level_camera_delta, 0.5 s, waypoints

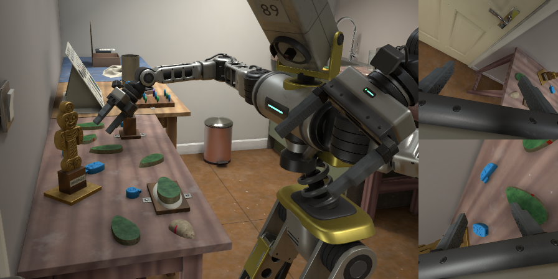R -326 416 1273, -60 71 -37, 25 60 76, 75. L 139 198 506, -73 68 -9, -43 -34 84, 110. Base. Camera 514, 1 33 94, 100 -4 0

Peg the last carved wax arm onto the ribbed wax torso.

R390543484551464475500 L500500500 B500500500
